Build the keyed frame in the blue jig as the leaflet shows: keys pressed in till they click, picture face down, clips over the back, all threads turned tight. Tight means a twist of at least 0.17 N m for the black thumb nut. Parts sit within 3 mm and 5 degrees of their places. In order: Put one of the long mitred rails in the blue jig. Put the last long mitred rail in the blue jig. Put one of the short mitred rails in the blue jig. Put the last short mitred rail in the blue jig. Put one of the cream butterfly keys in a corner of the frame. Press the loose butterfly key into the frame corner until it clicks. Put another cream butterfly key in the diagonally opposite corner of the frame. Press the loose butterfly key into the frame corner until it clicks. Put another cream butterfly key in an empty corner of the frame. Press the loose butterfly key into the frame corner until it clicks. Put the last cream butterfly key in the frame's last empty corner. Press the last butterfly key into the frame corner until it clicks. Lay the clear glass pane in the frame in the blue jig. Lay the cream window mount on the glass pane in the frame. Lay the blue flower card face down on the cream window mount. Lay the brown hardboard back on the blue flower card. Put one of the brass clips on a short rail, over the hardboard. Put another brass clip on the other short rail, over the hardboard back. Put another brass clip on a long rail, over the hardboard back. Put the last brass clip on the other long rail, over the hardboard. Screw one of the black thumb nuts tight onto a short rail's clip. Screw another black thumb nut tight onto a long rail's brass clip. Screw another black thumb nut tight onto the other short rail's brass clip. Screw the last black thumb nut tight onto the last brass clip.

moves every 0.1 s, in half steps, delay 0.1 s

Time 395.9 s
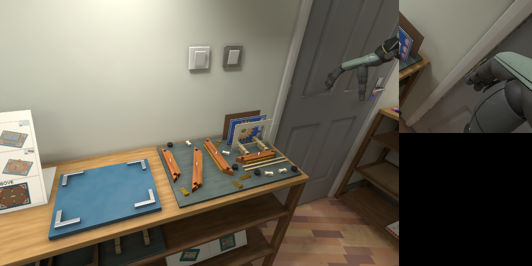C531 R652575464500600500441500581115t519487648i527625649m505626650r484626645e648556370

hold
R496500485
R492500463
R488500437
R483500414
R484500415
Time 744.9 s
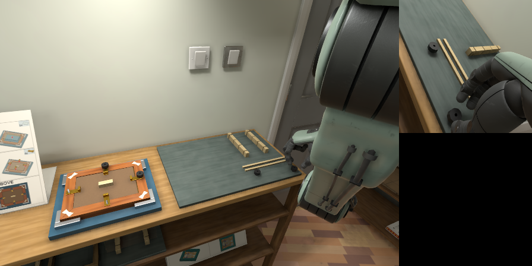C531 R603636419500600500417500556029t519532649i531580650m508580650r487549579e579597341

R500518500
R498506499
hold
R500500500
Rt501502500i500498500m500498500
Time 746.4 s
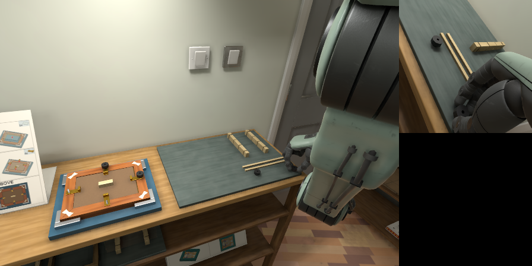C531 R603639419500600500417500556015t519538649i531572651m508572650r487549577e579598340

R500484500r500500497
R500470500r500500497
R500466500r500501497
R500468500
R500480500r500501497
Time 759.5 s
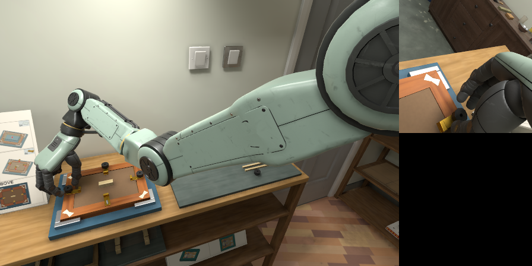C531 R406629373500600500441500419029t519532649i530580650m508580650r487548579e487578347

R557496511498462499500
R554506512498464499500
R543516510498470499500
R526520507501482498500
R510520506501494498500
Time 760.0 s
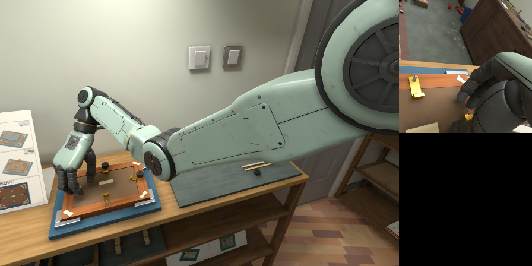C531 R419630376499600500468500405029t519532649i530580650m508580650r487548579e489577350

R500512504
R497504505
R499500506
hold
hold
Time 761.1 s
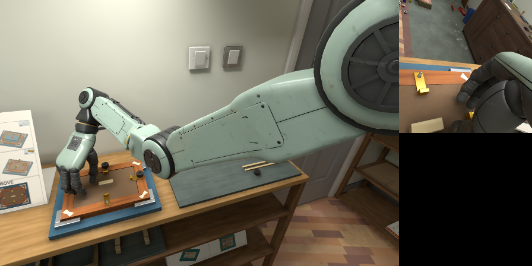C531 R418630376500600500466500406029t519532649i530580650m508580650r487548579e488576351

R446496488500538500500
R447502487500538500500
R458504488499530502500
R474508493501518503500
R489512495
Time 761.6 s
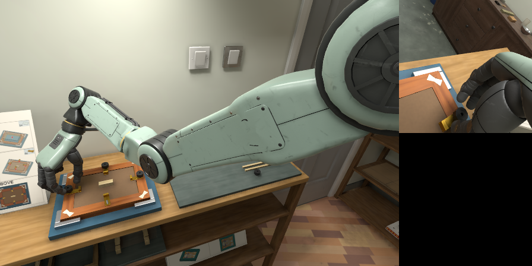C531 R406628373500600500440500420029t519532649i530580650m508580650r487548579e487577348

hold
R500504496500500500500
R506502483
R511502467
R502504459t502502500
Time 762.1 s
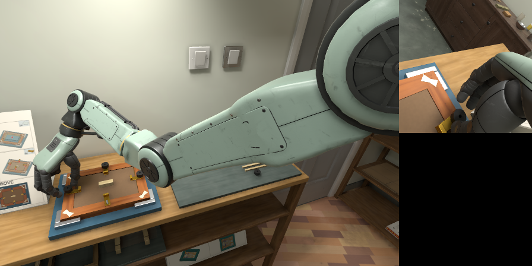C531 R405629372500600500438500422031t518530649i530580650m508580650r487548579e487579346

R483506459t503504500
R465506476t502506499
R455506496t499507499
R461502518t496506499
R474500535t494502499
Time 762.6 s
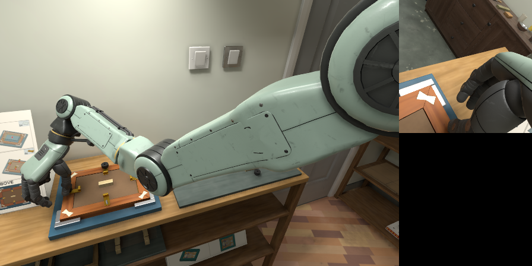C531 R400630364501600500438500422028t525533649i530580650m508580650r487548579e485579343

R499500544
R520498540t498497500
R535496524t499495501
R544496506t501494502
R534496498t503494502
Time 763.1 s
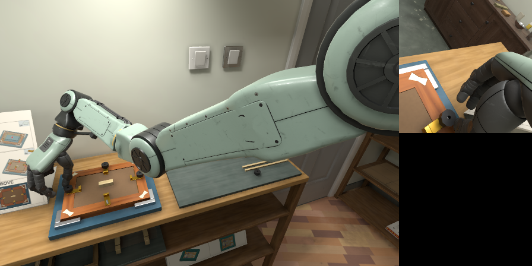C531 R401630373500600500438500422026t516535648i530580650m508580650r487548579e485576348

hold
Rt502499500
Rt501501500
hold
Rt500501500
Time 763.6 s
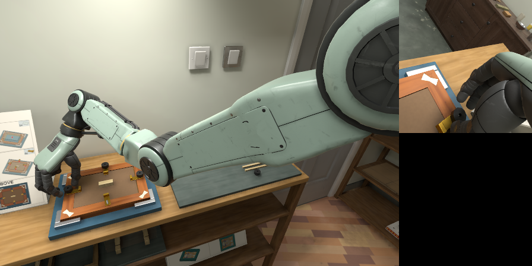C531 R405630373500600500438500422030t519531649i530580650m508580650r487548579e487578347

hold
R500498500
R499496497
R508496484
R519498465
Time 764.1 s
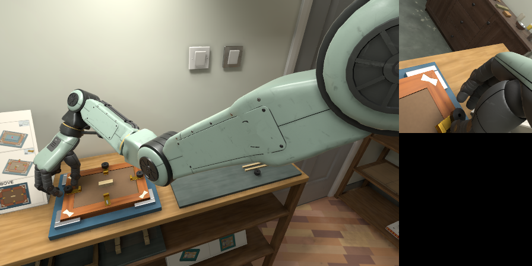C531 R404629373500600500438500422029t520532649i530580650m508580650r487548579e487578347

R508498453
R482500454
R459502475
R449504499
R465506511
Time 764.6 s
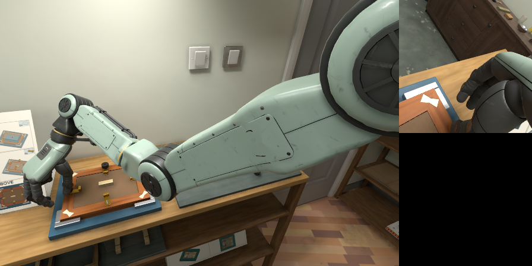C531 R402629363500600500438500422029t519532649i530580650m508580650r487548579e487582341

R491508511
R498506518
R493502531
R501500540t499498500
R518502544t498495500
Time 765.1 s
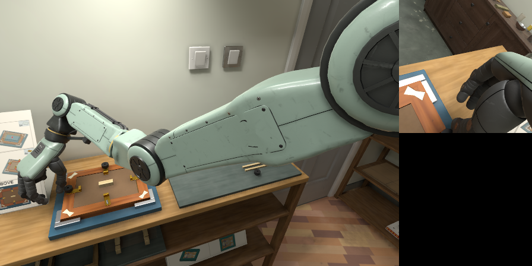C531 R397630367500600500438500422025t521536648i530580650m508580650r487548579e482574345

R536498529t499493501
R547494508t501492501
R536494499t502494501
Rt503497501
Rt501501500
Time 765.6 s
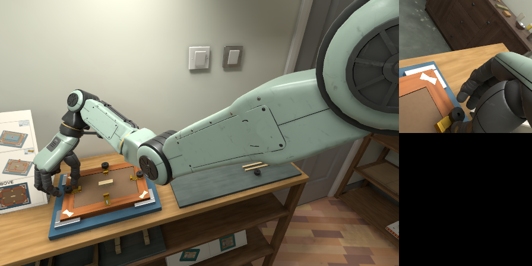C531 R405629373500600500438500422031t519530649i530580650m508580650r487548579e487578347

Rt500503500
R500500500
hold
hold
hold
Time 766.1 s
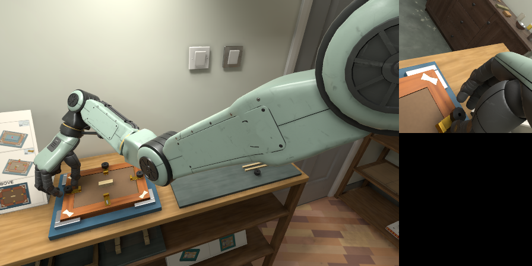C531 R405630373500600500438500422029t519532649i530580650m508580650r487548579e487578347

R501502503t500504500i500496500m500498500
R504504505t500506500i500494500m500496500
R504504505t500501500i500494500m500495500
R503506502i500494500m500495500
Ri500494500m500495500
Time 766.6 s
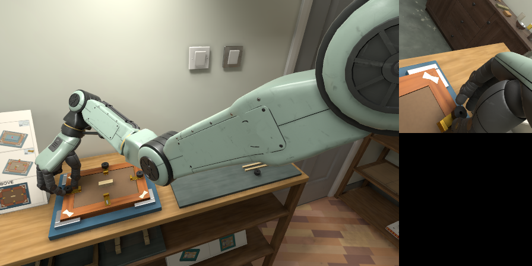C531 R405630374500600500438500422021t519535649i530575650m508576650r487548579e487578347

Ri500499499m500495500
Rm500495500
R502500501500504500500m500495500
R501500503500528500500t501508498i500495499m500498498
R501500503500554500500t502518495i499490498m499494496r500500497
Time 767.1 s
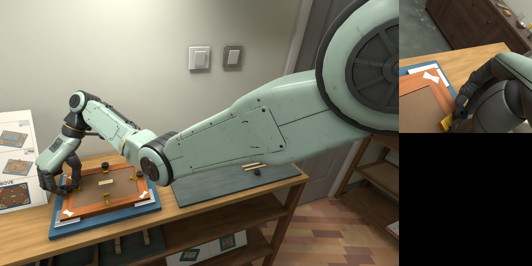C531 R405631373500600500437500422019t519533649i531573650m508570650r487548579e487578347

R502500501500566500500t503527491i498486496m499489494r500500496
R503500499500566500500t503527491i497486495m499487494
R501500498502566501500i497485494r500500497
R501500498502566501500r500500497
R499500497500566500500t505526491r500500497
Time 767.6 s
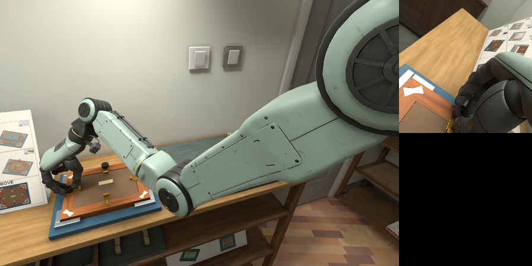C531 R405631374500600500403500475014t518537648i531571650m508569649r487548574e501594334

R499500497500566500500r500501497
R499500497502566501500r500501497
R501500498502566501500
R499500497500566500500r500501497
R499500497501566498500
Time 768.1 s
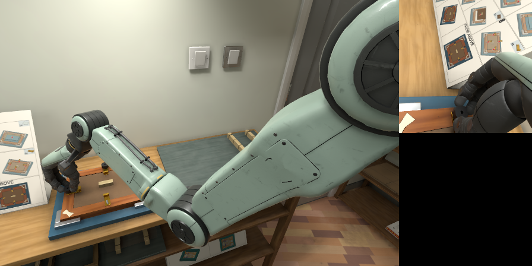C531 R405631374500600499405500531014t518537648i531571650m508569649r487549570e505599326

R499498497503566499500
R498500496503566499500m500489495r499502499
R498500496501566498500
R498498496500568500500
R498500496500568500500
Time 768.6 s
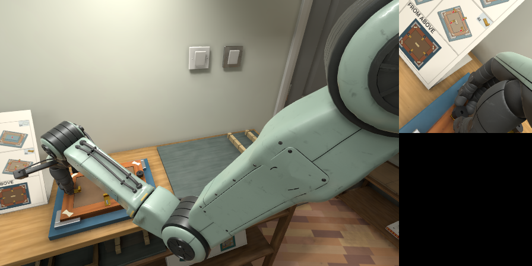C531 R405631374500600500441500581014t518537648i531571650m508570649r486552567e502600319

R498498496501562498500
R497498498501538498500t507527491i497485495
hold
hold
hold
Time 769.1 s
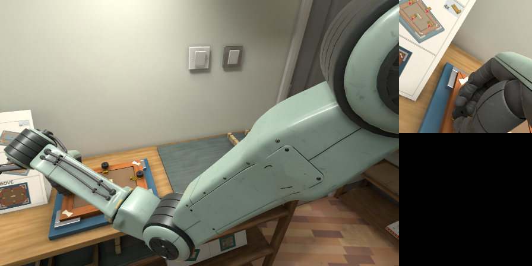C531 R405631374499600500480500598014t517537648i531570650m509570649r486552567e495596318

Rt504514496i498492497m499494497
Rt499500500i500499500m500499500
Rt500499500i500501500m500501500
hold
Rt501500500i500501500m500501500
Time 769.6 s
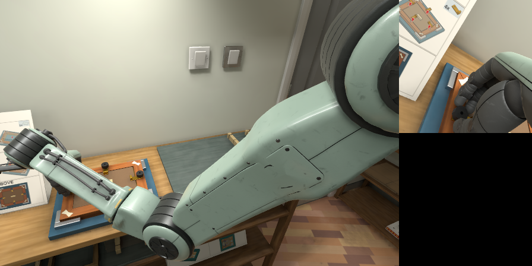C531 R405631374500600500480500598018t517535649i531572650m509571650r486552567e494596318

Rt501500500i500501500
Rt501496500i500505500m500505500r500500501
Rt502494499i500508499m500509499r500498505
Rt502495500m500509499r500499506
Rt501499500i499503500m500504500r500499506
R502494501500496500500t501502501r501499506
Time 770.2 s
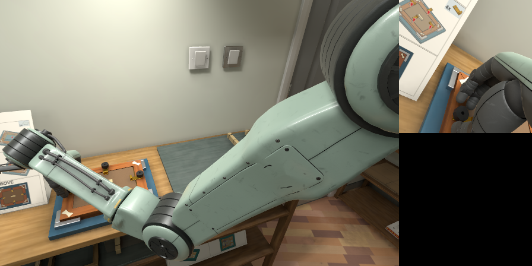C531 R405631373500600500480500598032t519529648i531580649m509581649r486551573e494596318

R502484501503488499500t501503500r501498505
R503482499506472501500m500499500r500498504
R503492499508452502500r500499502
R503498499509440505500
R503500499509436508500
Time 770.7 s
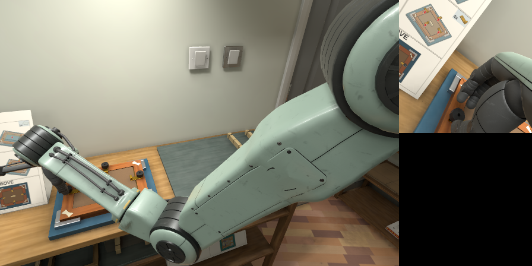C531 R405628373498600504454495589029t520532648i530580650m509580650r486548579e502600317

R503502499509442508500
R501508498507456507500
R501510498504472505500
R500506500501488503500
hold
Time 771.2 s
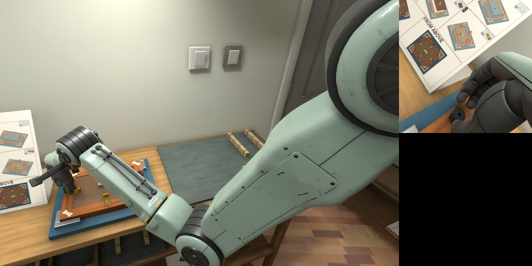C531 R405629373490599509423487562029t520532648i530580650m509580650r487548579e510604317

hold
hold
R502504501t500502500i500497500m500497500
R500508500t500504500i500495500m500496500
R500508500i500495500m500495500
R500506500t500499500i500495500m500495500
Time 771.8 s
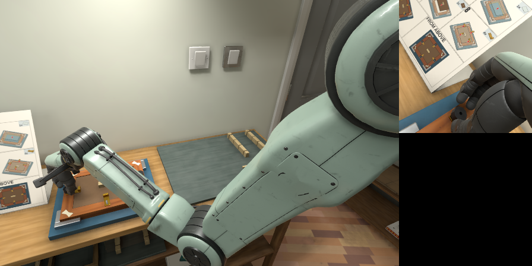C531 R405630373490599508423487562025t520534648i530577650m509578650r487548579e511604317

Ri500495500m500495500
Ri500495500m500495500
Ri500497500m500495500
R501500498500504500500t501509498i499496498m499497498r500500499
R501502498500526500500t502520495i499491496m499493496r500500497
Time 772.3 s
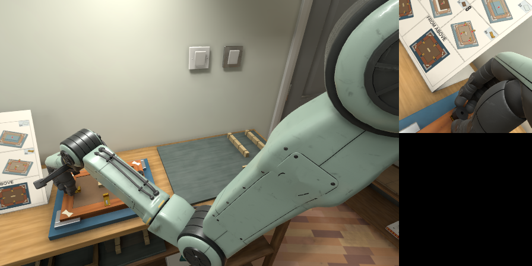C531 R405631373490599508423487562019t520533648i531571650m509571650r487548579e511604317

R499502497500550500500t503527491i498487495m499489494r500500496
R499500497500562500500
R498498499500566500500t504524492i497487495m499487494r500500497
R497498501501568498500i497487495r500500497
R498498499501568498500t507524492r500500497
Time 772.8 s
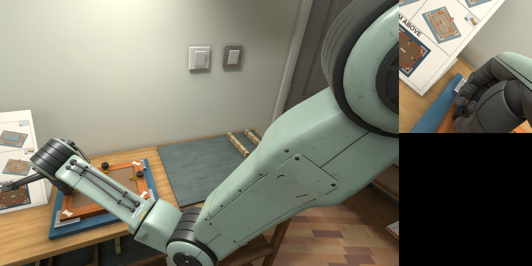C531 R405631373494599511457487589013t516538647i531569649m508571649r487548575e504601314

R498498499500568500500r500501497
R500498500500564500500
R500498500501542498500t509524492r500501497
hold
Rt511524492r500501498
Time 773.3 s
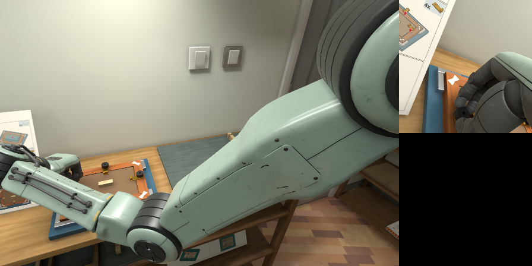C531 R405631373502599513512487598013t514538647i531568649m507571649r487550570e487592315

hold
R501498498500502500500t511524492r500502499
R500498500500520500500
R500498500499540502500
R498500499499550502500t512525492
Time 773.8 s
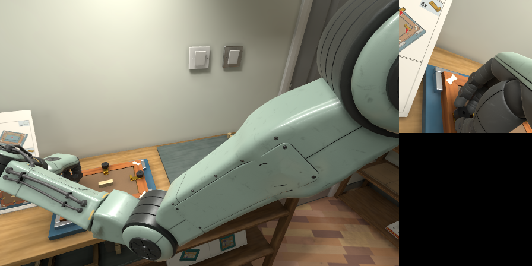C531 R405631373503599513518487598013t515538647i531568649m507571649r487552568e485590315

R498498499500548500500
R498498499501532498500
hold
hold
Rt513524492
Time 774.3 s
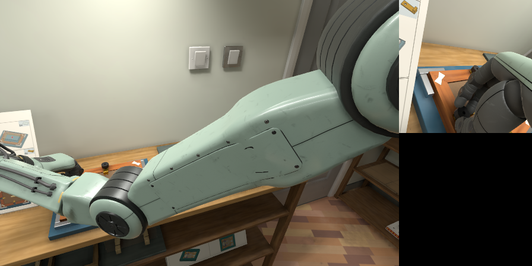C531 R405631373506599512548486587013t515538647i531568649m507571649r487552568e474579317

R501498498499504502500
R500498500499518502500
R500498500500534500500
R498498499500538500500t514525491i497487495
R498498499498534499500
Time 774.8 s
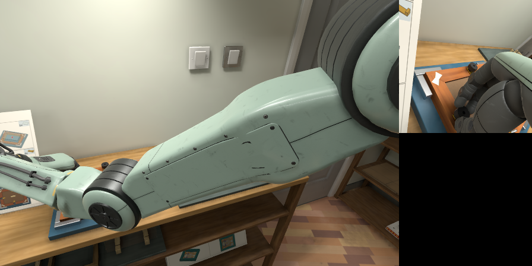C531 R405631373507599511558487580013t516538647i531568649m507571649r487552568e470574319

R500498500498530499500
R501498498500520500500
hold
R501498498500504500500
Rt515524491m500485493
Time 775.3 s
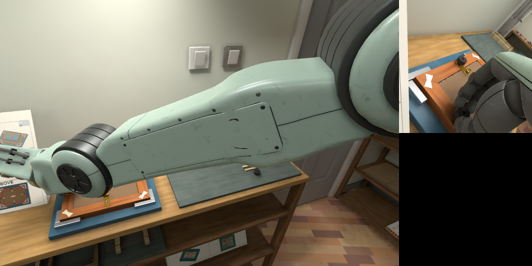C531 R405631373510599509573487567013t516538647i531569649m507572649r487552568e461561323

hold
Rt513522493i497488495m499487494
Rt506510497i499494498m499494497
Rt499500500i500499500m499500500
Rt499500500i500501500
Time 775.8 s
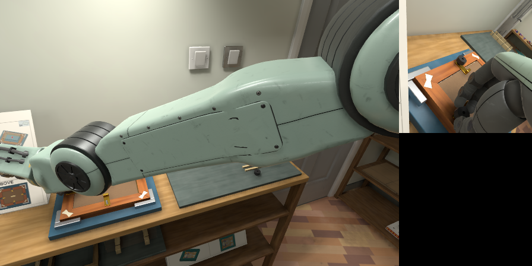C531 R405631373510599509574487566015t517537647i531569650m508573650r487552568e461560323

Rt500499500m500500499
Ri499501500m500500499
Rt501498500i499502500m500501500
Rt502494500i500507500m500506500r500499502
Ri500510500m500507500r500498506
Rt502498501i500510500m500505500r500497508
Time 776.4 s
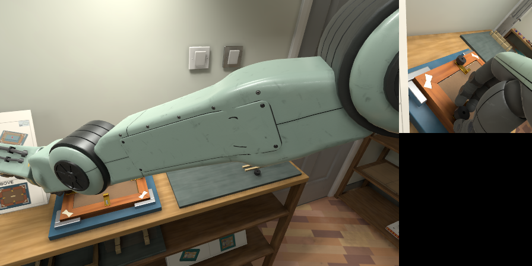C531 R405631373510599509574487566022t517534648i531573650m508576650r487552568e460560323

Ri500504500m500501500r500498508
R499492502500496500500
R499480502500490500500t501501500i500498500m501500500r500500503
R502482501500480500500r500500502
R503494499500468500500
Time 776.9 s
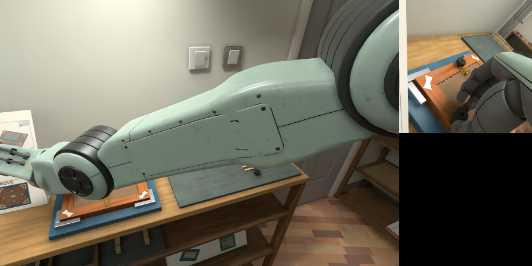C531 R405628374509599509571487570029t519532649i531580650m508580650r487549579e464567321

R504500498500462500500
R502500497500456500500
R501500498502450501500
R502502501502446501500
R504502500500444500500
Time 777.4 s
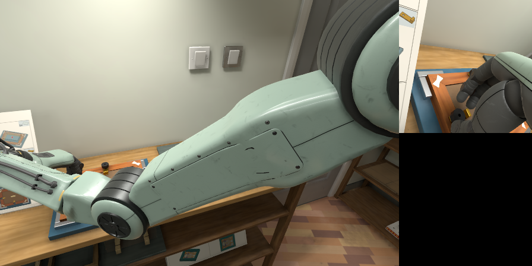C531 R405628373505599512537488592029t519532648i531580650m509580650r487548580e480585316

R504500500500442500500
R502500501502440501500
R502500501502440501500
R503502499500442500500
R503504499500448500500
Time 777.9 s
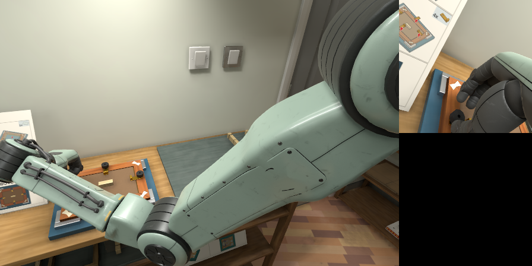C531 R405628373499599513487487598029t519532648i531580650m509580650r487548580e494596314

R502508501499458502500
R502508501501472503500
R500506500
R500502500500498500500
hold
